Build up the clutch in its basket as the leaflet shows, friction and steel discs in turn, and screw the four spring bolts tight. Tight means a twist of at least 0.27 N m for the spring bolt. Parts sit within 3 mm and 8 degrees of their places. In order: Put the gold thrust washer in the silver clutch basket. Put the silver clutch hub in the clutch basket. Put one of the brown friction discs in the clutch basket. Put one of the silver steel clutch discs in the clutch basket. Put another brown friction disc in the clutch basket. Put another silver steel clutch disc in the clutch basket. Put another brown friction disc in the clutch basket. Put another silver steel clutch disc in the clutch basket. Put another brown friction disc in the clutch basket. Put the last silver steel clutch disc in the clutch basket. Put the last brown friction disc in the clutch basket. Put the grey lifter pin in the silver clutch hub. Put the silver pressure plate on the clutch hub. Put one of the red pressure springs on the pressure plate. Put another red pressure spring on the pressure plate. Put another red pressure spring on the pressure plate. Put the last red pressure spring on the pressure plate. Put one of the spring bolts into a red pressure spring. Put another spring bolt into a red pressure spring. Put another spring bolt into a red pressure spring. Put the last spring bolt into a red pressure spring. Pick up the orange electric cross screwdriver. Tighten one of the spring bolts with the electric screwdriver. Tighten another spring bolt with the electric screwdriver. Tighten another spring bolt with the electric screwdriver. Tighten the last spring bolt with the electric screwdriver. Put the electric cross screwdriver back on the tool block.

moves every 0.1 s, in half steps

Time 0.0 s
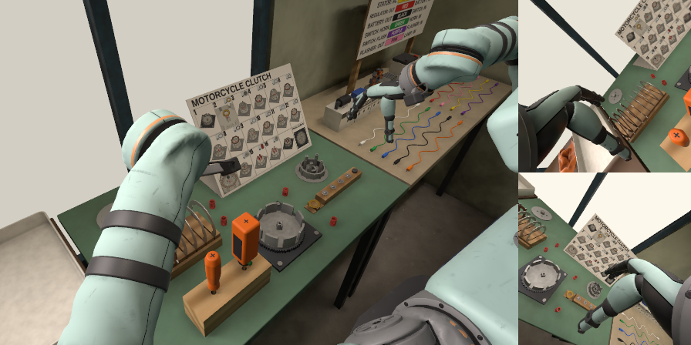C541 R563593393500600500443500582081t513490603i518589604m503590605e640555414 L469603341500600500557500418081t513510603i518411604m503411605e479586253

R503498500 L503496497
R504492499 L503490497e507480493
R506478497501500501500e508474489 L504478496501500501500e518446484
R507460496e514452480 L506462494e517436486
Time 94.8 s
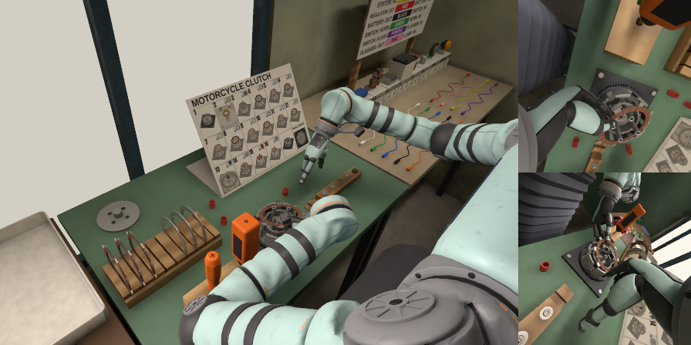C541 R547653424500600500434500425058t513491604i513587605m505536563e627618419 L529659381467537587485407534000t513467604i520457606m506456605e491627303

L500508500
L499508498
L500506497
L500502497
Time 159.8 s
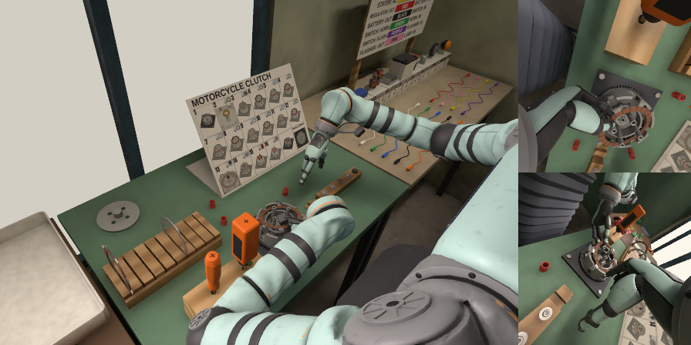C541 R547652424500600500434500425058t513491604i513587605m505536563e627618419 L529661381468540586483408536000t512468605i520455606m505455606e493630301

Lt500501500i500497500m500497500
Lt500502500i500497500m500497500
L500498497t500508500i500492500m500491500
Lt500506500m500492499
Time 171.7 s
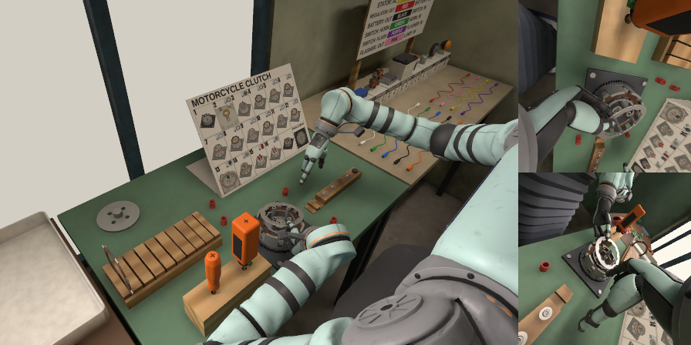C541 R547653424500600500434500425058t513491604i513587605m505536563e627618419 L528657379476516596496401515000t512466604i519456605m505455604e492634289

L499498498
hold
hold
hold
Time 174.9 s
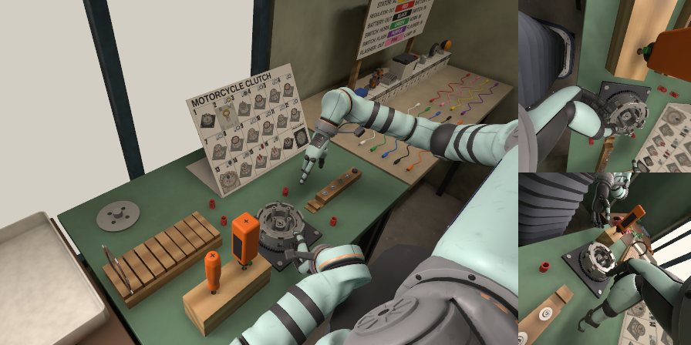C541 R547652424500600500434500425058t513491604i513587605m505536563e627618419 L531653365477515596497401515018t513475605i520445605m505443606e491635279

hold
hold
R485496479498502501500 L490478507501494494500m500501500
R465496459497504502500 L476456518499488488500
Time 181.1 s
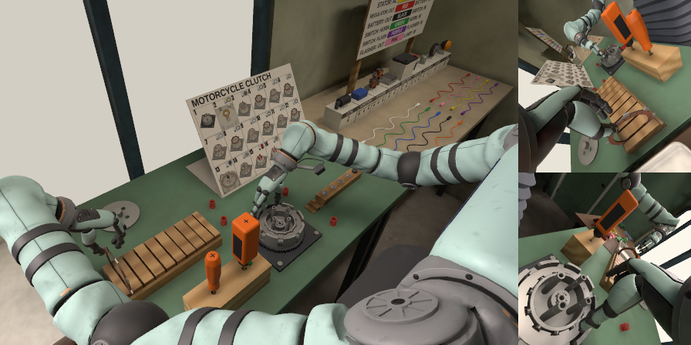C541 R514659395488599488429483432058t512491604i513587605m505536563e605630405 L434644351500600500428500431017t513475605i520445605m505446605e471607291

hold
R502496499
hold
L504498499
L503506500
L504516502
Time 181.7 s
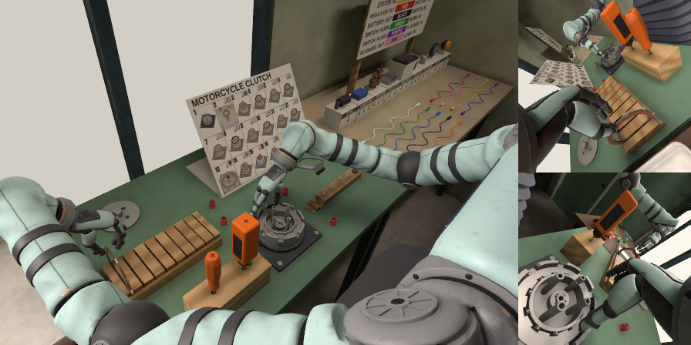C541 R514659395488599488429483432058t512491604i513587605m505536563e604630405 L434645351500600500428500431017t513475605i520445605m505446605e471607291

L504522502
L503524500
L503516498
L503508498
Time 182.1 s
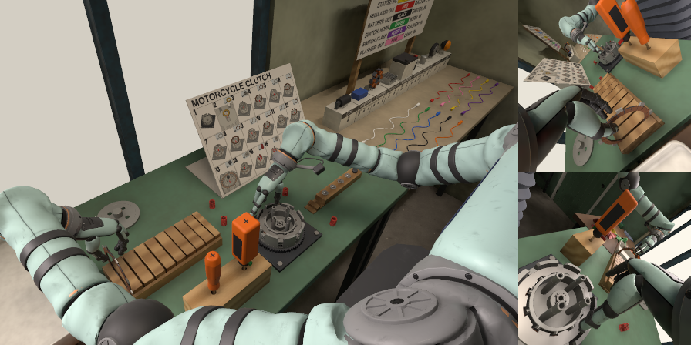C541 R514659395488599488429483432058t512491604i513587605m505536563e604630405 L434650351500600500428500431017t513475605i520445605m505446605e472609292

hold
hold
hold
Lt500495500i500505500m500505500
hold
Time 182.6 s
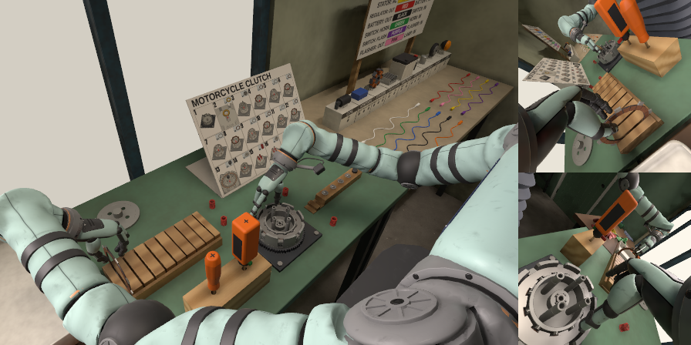C541 R514659395488599488429483432058t512491604i513587605m505536563e604630405 L434651351500600500428500431016t513475605i520446605m505447605e472609292

Lt500495500i500505500m500505500
Lt500495500i500505500m500505500
Lt500495500i500505500m500505500
Lt500495500i500505500m500505500
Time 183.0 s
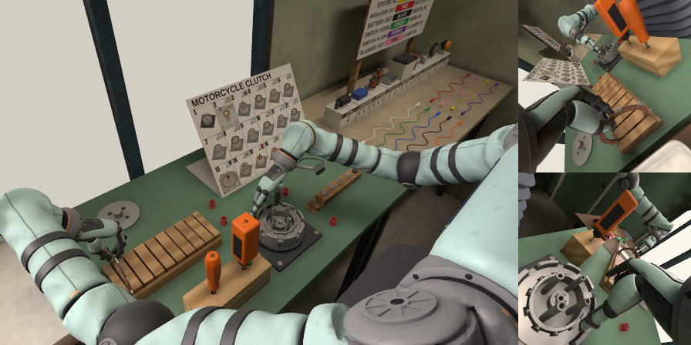C541 R514659395488599488429483432058t512491604i513587605m505536563e604630405 L434651351500600500428500431003t513468605i520452606m505453605e472609292

Lt500495500i500506500m500505500
Lt500496498i499502499m500501499
Lt501489495i498504497m500504497
Lt502483492i498506496m499506495
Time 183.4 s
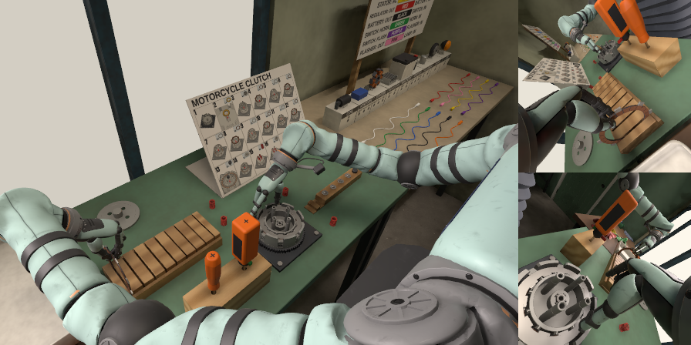C541 R514659395488599488429483432058t512491604i513587605m505536563e604630405 L434651351500600500428500431000t513467605i520455605m505455605e472609292

L503492500
L504480499m499507496
L503464498t501486494i498507497
L503454498m500507497
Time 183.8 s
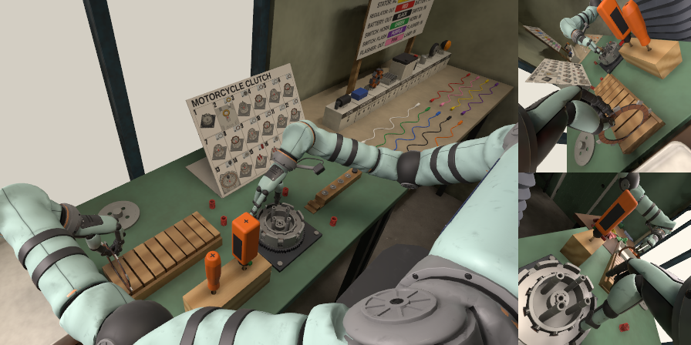C541 R514659395488599488429483432058t512491604i513587605m505536563e604630405 L434647351500600500428500431000t513465604i520455605m505455604e471608291

L504458499
hold
hold
L502496499
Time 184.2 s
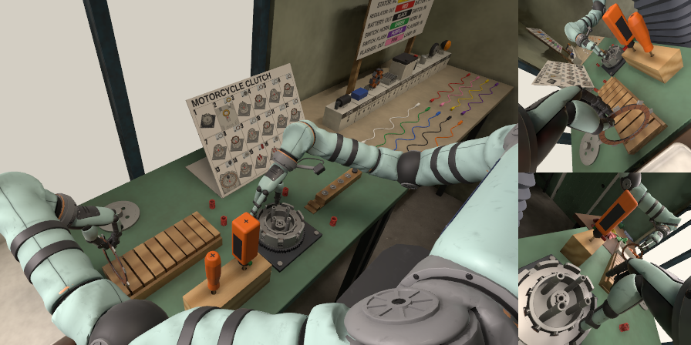C541 R514659395488599488429483432058t512491604i513587605m505536563e604630405 L434642351500600500428500431000t513465604i520455605m505455605e470606291

hold
R503490500 L509488506501504504500
R503476500 L519474519502512509500
R518472511502500499500 L531458535501522519500
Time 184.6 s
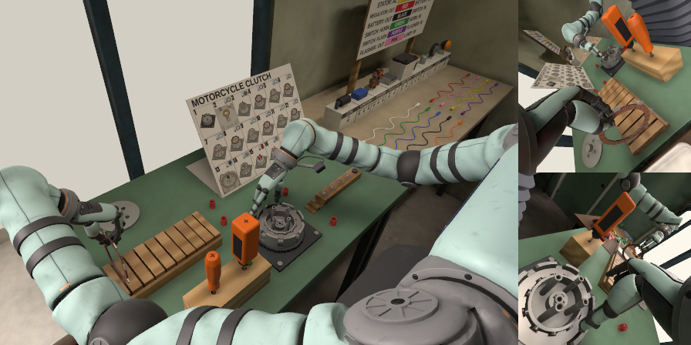C541 R514656395488599488429483432058t512491604i513587605m505536563e604630406 L436640353497600501425498434000t513465604i520455605m505455605e470606291

R542476533504498495500 L545446551504530529500
R562484551505494494500 L557444560506536535500e511500534
R570492558508494494500 L565452561505540536500
R571494559507494492500e545480527 L573466555503540535500
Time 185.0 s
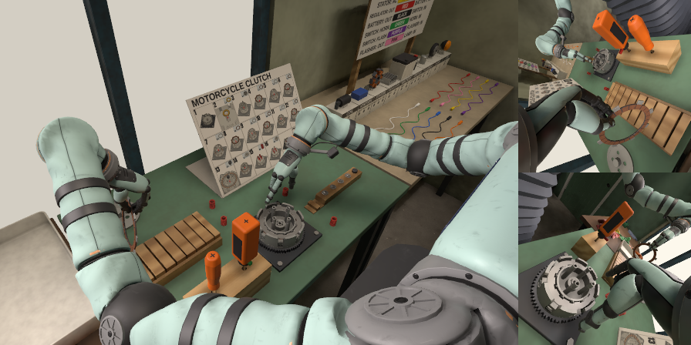C541 R526653405492599492430489429058t512491604i513587605m505536563e613625412 L446629366472596508413478455000t513465604i520455605m505455605e472606297

R570494558507494492500 L580482548505540534500
R569494556508494491500 L587498540507540532500
R570496558508494491500 L595512534508540531500
R558496549507496492500 L600520531507540530500e539544523
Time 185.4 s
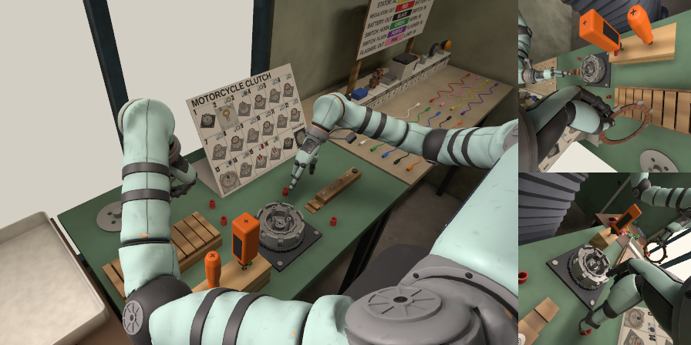C541 R541653419498600498433497426058t512491604i513587605m505536563e624620418 L464628376453585524412456481000t513465604i520455605m505455605e477612301

R537496530504498495500 L601522529505540531500e543544525
R521496515 L599524526505540531500e544542522
R509496506 L597526520505542531500e545542517
R503496500502500499500 L594524513508542531500
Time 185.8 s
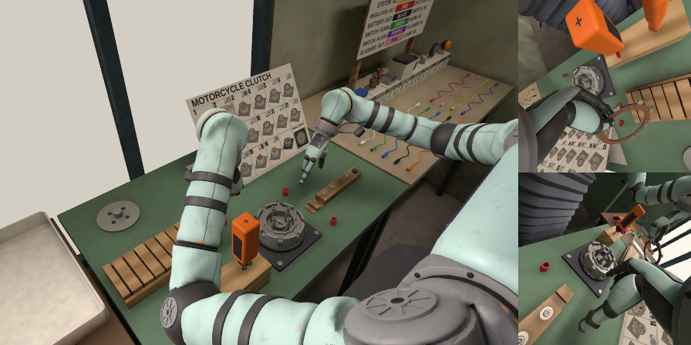C541 R547653424500600499434499425058t512491604i513587605m505536563e628617419 L486634384444571543424436506000t513465604i520455605m505455605e486621306

L591524505508542531500
L586524499508542531500
L582524494508542531500
L578524487507540530500
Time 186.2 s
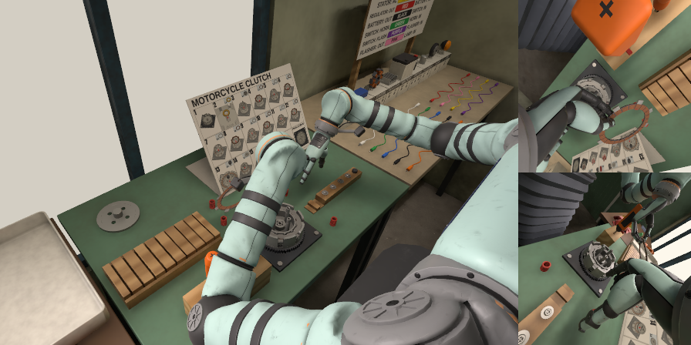C541 R547653424500600500434500425058t512491604i513587605m505536563e628617419 L506639385446553566447418522000t513465604i520455605m505455605e494629305

L575524484507542530500t502486495m499508496e524528482
L573524481508542531500
L572524479510542530500
L560530483509536526500
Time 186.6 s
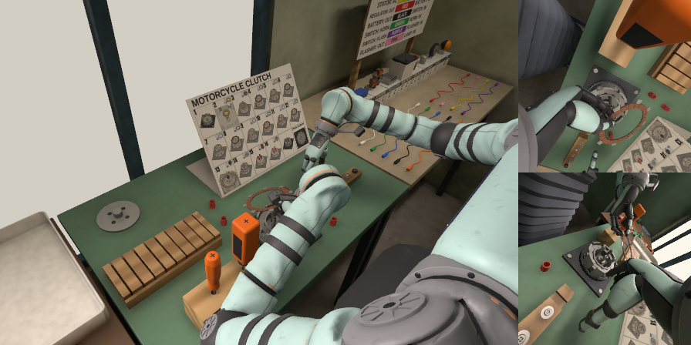C541 R547653424500600500434500425058t512491604i513587605m505536563e628617419 L523645382460537584477407529000t513466604i520455605m504455605e498634301

L540542487506524518500
L524544492502514509500
L509536496500506503500
L502524496500502500500
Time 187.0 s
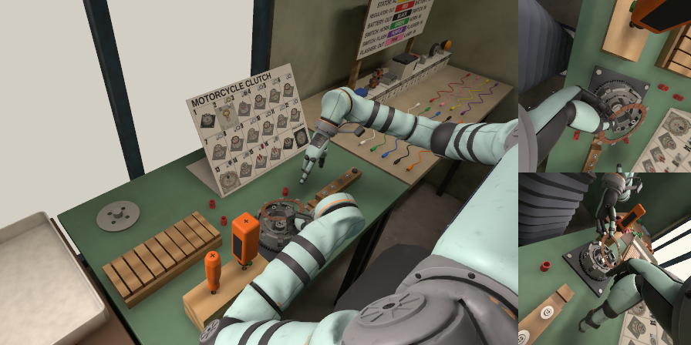C541 R547653424500600500434500425058t512491604i513587605m505536563e628617419 L530654381467531589489405529000t513466604i520455605m504455605e497635299

L499510496
L498502497
hold
hold
hold
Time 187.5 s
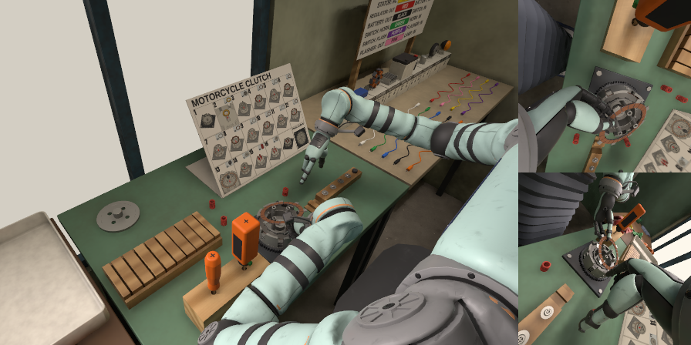C541 R547653424500600500434500425058t512491604i513587605m505536563e628617419 L529656381468531589489405529000t513466604i520455605m504455605e497635298

hold
hold
R498496497 L498498497
hold
L499496496501500502500
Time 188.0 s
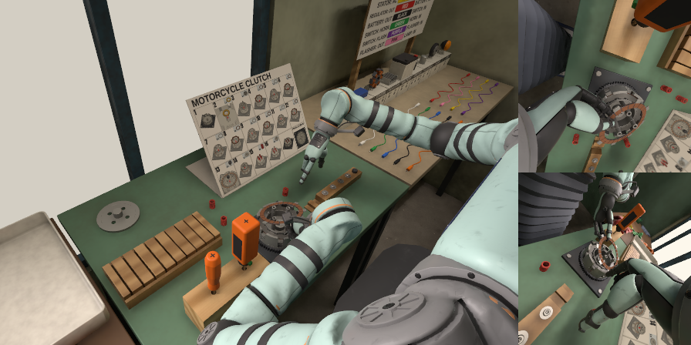C541 R547653424500600500434500425058t512491604i513587605m505536563e627617419 L529656381468531589489405529000t513466604i520455605m504455605e497634298

hold
L500498497
L500504497504500505500t501486494
L501514494510502513500
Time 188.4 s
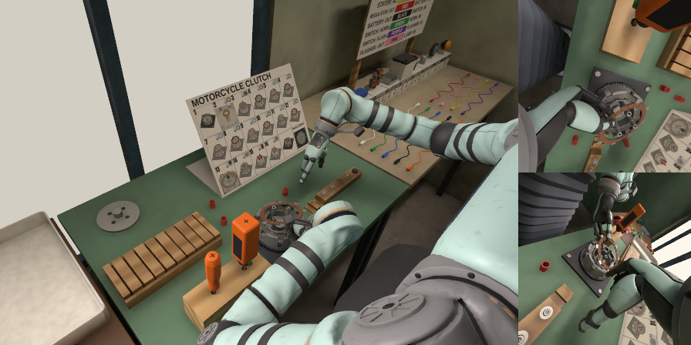C541 R547653424500600500434500425058t512491604i513587605m505536563e627617419 L529657381467528590493404527000t513466604i520455605m504455605e497635298

L501516494510502513500
L499508496505502506500
L500502497
R500498497 L500504497
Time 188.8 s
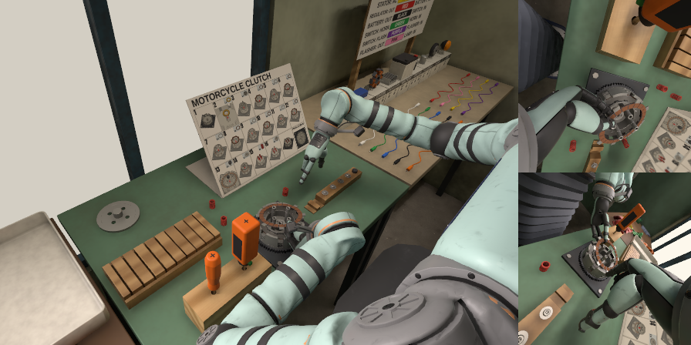C541 R547653424500600500434500425058t512491604i513587605m505536563e627617419 L529659381467523591497403524000t513466604i520455605m504455605e496635296

L500506497
L500506500
L500504500
hold
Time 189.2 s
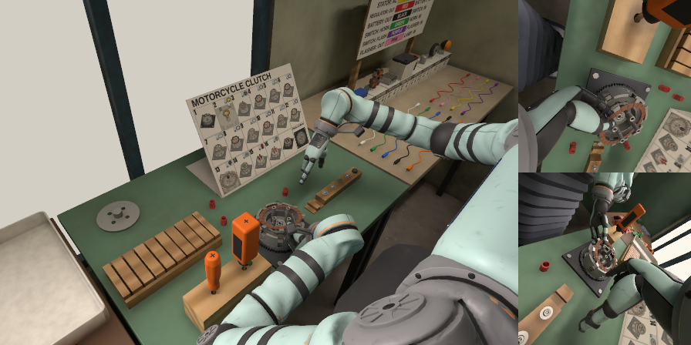C541 R547653424500600500434500425058t512491604i513587605m505536563e627617419 L529661381467524591497403524000t513466604i520455605m504457604e496635296

L499500498t500485494i499506498m500505497
hold
hold
Lt500492497i499503499m500502499
Lt501500500i499500500m499500500
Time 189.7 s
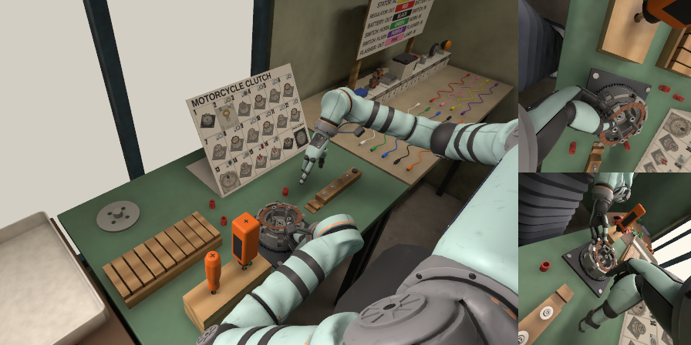C541 R547653424500600500434500425058t512491604i513587605m505536563e627617419 L529661381467524591497403524000t513467604i520455605m504457604e496635296

Lt500501500i500499500m500499500
Lt500501500i500498500m500498500
Lt500501499i500497499m500496500
Lt500502500i500497500m500495501
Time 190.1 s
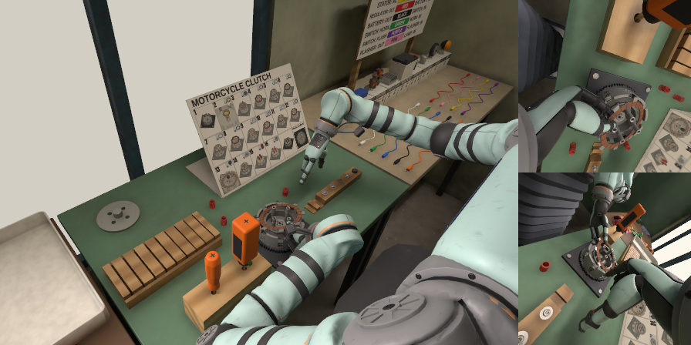C541 R547653424500600500434500425058t512491604i513587605m505536563e627617419 L529661381467524591497403524002t513469605i520453605m504458603e496635296

Lt500507499i500493500m500488501
Lt499507500m501485503
Lt500505500m501483503
Lt500502500m502481504
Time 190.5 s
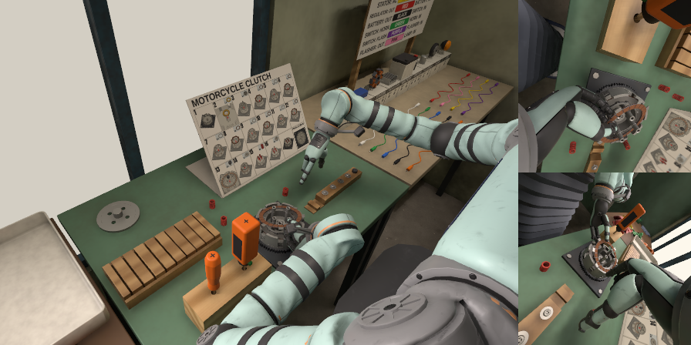C541 R547653424500600500434500425058t512491604i513587605m505536563e627617419 L529660381467524591497403524012t513476604i520447605m504455602e496635296

L508496477m502481504
L521486437m502479505
L524472428m502484503
L516460448m500503500
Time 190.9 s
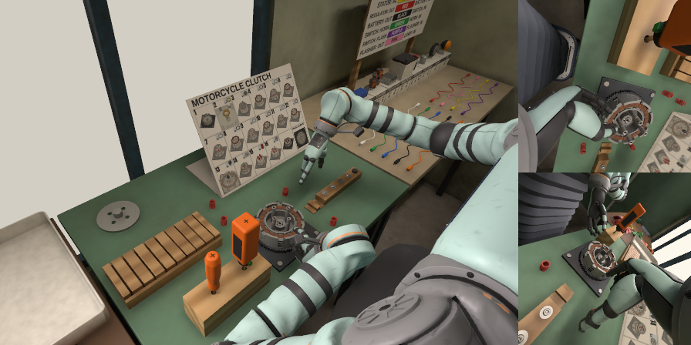C541 R547653424500600500434500425058t512491604i513587605m505536563e627617419 L533657371467524591497403524023t513476604i520446605m507435606e498638290

L508464474m499510499
L504480492m499511499
hold
hold
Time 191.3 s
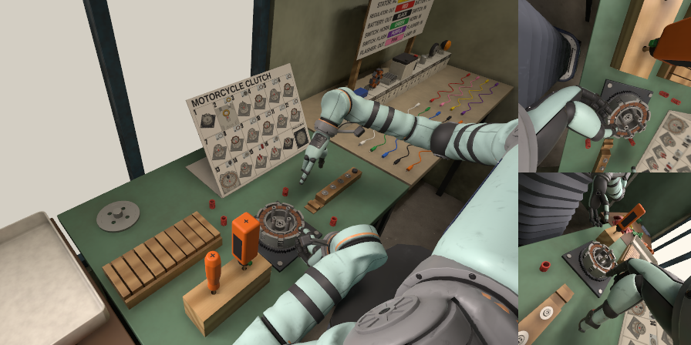C541 R547653424500600500434500425058t512491604i513587605m505536563e627617419 L534653368467524591497403524018t513476604i520446605m506445605e499639289

hold
R508474501500498500500t501509501i500493501
R519452509500496500500t501514501i500487501
R533440521500492500500t500514500i500487500
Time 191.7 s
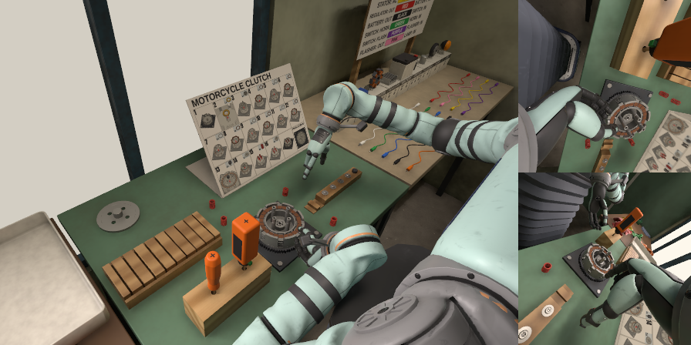C541 R549648425500600500435500424048t513498605i513580606m505536563e629615421 L534653368467523591497403524018t513476604i520446605m506445605e499639289

R548436532500490500500t500511500i500490500 L500498497
R563450541499490498500t500511500i500490500
R573470548499490498500t500513500i500488500e542464509
R578480552500490500500t500502500i500498500
